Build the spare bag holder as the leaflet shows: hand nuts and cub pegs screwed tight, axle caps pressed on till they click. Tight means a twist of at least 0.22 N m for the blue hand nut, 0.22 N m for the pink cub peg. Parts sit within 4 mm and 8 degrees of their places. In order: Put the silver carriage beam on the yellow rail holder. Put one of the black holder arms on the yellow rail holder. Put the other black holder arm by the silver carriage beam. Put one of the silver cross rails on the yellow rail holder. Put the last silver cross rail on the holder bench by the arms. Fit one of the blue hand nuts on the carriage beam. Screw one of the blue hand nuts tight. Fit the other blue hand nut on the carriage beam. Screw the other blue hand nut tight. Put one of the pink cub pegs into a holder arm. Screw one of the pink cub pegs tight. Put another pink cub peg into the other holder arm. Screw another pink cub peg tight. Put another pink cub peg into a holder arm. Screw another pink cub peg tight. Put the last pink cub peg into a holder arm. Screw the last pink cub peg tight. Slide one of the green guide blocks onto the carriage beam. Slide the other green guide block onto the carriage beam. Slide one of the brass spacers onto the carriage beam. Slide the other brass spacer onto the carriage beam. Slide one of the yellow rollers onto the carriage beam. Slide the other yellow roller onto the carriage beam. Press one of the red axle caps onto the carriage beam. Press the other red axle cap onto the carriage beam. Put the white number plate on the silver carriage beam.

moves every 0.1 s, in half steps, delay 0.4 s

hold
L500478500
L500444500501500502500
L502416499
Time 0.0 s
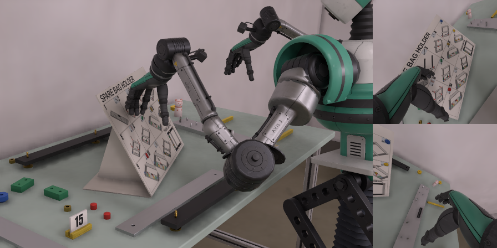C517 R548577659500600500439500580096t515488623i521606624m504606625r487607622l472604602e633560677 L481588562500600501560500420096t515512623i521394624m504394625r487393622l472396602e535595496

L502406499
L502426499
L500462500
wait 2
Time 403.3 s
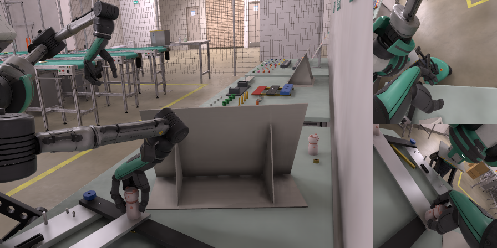C517 R459598425500600500403500523028t515525625i524568626m506568625r490540566l479539559e426537367 L424538534534594505593466514045t515484624i524423625m506424625r490460566l479460559e366506575

R496498501500572500500t503533487i498484495m500484494r500500497l501501498
R496500500500594500500t503530488i498485495m500486495r500500497l501501498e452498432
R496500500502608500500t503527490i498487496m500487496l500501498
R496500501502612498500t503525491i498489497m500489496r500501497l500500498
R498500502500612500500t503522493i498491498m499490497l500500498e428492429
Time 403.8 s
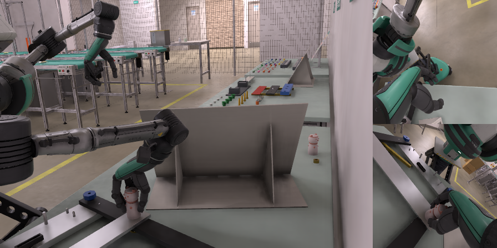C517 R459598425500600499407500536023t515528624i524565625m506567624r490540562l479539556e425537364 L424538534534594505593466514045t515484624i524423625m506424625r490460566l479460559e366506575

R498500502500610500500t503520494m499491497l500501498
R498500502502606500500t504519494i498492497r499501499
R498500502502600498500t503518495i498493498m500492498
R498500502500594498500t503517495i499493498m500493498r499501499
R498500502500588500500t504519494i499492498m500492497r500502499e474488485
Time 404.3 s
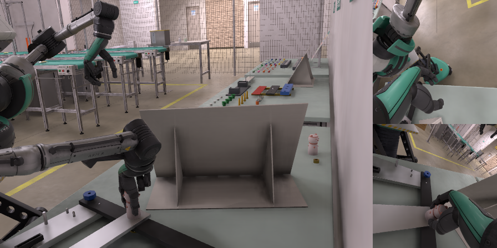C517 R459598425499600499480501598023t514528624i524565625m506567624r491541557l479540552e407536344 L424538534534594505593466514045t515484624i524423625m506424625r490460566l479460559e366507575

R498500502500586500500t504521494i499491498m500491497
R498500502500586500500t505521493i498491497m500490496e500508502
R498500502500590498500t505522493i498490497
R498500502498596498500e536518521
R500500502498604500500
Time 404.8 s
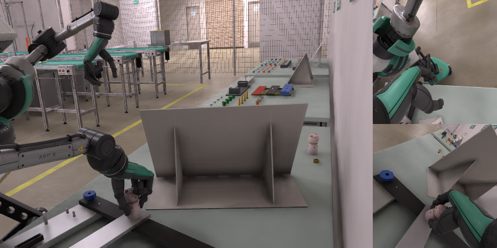C517 R459598425499600500554500584023t514528624i524565625m506567625r490542556l478541551e398535338 L424538534534594505593466514045t515484624i524423625m506424625r490460566l479460559e366507575

R500500502498610500500
R500500500498612500500e586502571
R500498500498590500500
R500498500498556500500e546492550
R500498500498526502500
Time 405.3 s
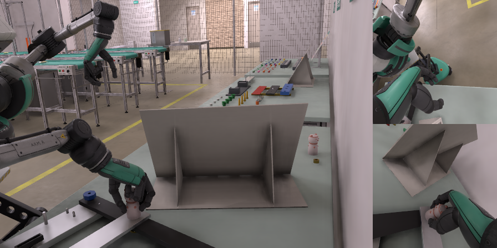C517 R458598426500600501598500519023t514528624i523566625m506567625r490543556l478541551e403538341 L424538534534594505593466514045t515484624i524423625m506424625r490460566l479460559e366507575

R498498500498510502500
hold
hold
R498498500498496500500t502515496i499492498m500492498
R498498500500494500500t501504499i500498499m500498499
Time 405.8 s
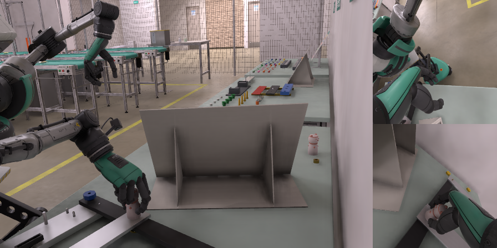C517 R459598426500600501590500455023t515528624i523566625m506567624r490543556l478541551e417538354 L424538534534594505593466514045t515484624i524423625m506424625r490460566l479460559e366506575

Rt500499500i500501500m500501500
R498500500500494500500t500499500i500501500m500501500
R500500500500476500500t500498500i500501500m500502500
R500500500500454500500t500498500i500502500m500502500
R498498498500426500500t499493500i500506500m500506500r500499502l500499501
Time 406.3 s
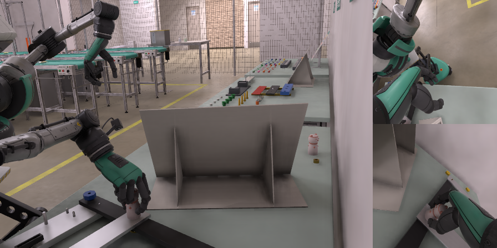C517 R459598426500600500590500457024t515528624i524567625m506568625r490543556l478541551e417537353 L424538534534594505593466514045t515484624i524423625m506424625r490460566l479460559e366506575

R498498498500404500500t499492500i500507500m500507500r500498504l500499503e427492439
R498500498500392500500m500504500r500497505l500499503
R498498500502392500500r500499506l501499505
R498498498502400500500l500500503
R502498498502408500500r500500504l500500503
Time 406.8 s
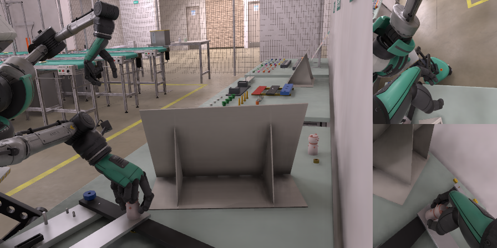C517 R458598426500600500599500486032t515524624i524571625m506572625r490543556l478541551e410538347 L424538534534594505593466514045t515484624i524423625m506424625r490460566l479460559e366506575

R502498498502412498500
R502498498502412498500l500500502
R502498498502412500500r500500501
R502500500502406502500e541500525
R502498500502400502500l501499501
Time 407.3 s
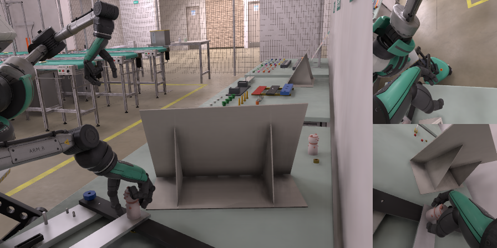C517 R458598425499600499568501574043t514518624i524576625m506576625r490540565l478540557e397537337 L424538534534594505593466514045t515484624i524423625m506424625r490460566l479460559e366507575

R502498500500394502500
R500500500500392502500
R500500502500390500500e572504567
R500500500500390500500
R502498500498390502500
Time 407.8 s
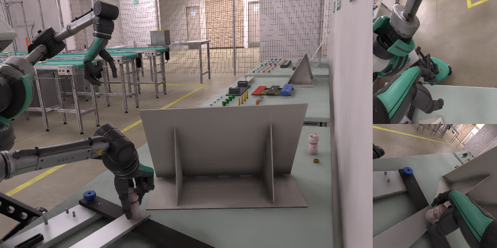C517 R459598425500600500492500600043t515518624i524576625m506576625r490540566l479539559e407538344 L424538534534594505593466514045t515484624i524423625m506424625r490460566l479460559e366506575

R500498500498394502500e557498580
R500498502498420502500
R500500500498454500500
R500500498498480500500
R500500498498494500500
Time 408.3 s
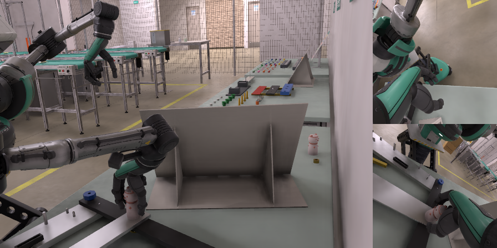C517 R459598425501600501419500559043t515518624i524576625m506576625r490540566l479539559e421539358 L424538534534594505593466514045t515484624i524423625m506424625r490460566l479460559e366507575

hold
hold
Rt500502500i500498500m500498500
Rt500508500i500492500m500493500
Rt500511500i500488500m500489500
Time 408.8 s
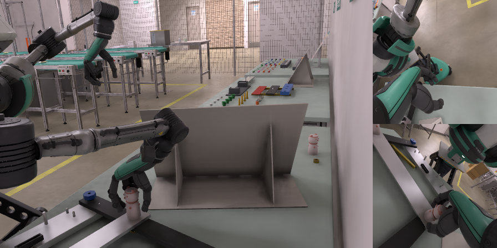C517 R459598425500600501403500523043t515518624i524576625m506576625r490540566l479539559e426539366 L424538534534594505593466514045t515484624i524423625m506424625r490460566l479460559e366507575

Rt501503500i500498500m500499500
Rt502514497i499494498m500494498r500500498l500500498
Rt503527491i498488496m500489496r500500497
R498498500500502500500t504536485i498482494m499483493l501500497
R498498500500520500500m499486494r500500497
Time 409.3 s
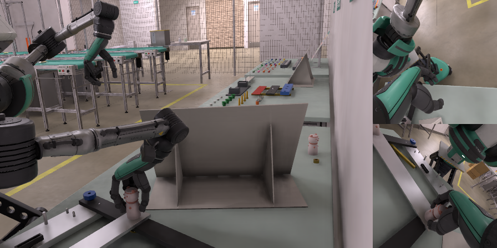C517 R459598425500600500403500523027t515525624i524567626m506568625r490540566l479539559e426539366 L424538534534594505593466514045t515484624i524423625m506424625r490460566l479460559e366507575

R496498500500544500500t505535485i497483495m499484494r500500497l501501497
R496498500500572500500t505533486i497484495r500500497e468498450
R496500500500594500500t504530488i497485496m500486495r500500497l500500498
R496500500500608500500t504527490i498488496m500489496r500500497l500500498
R496500500502612498500t503523492i499489496m501490496l500500498e429494421
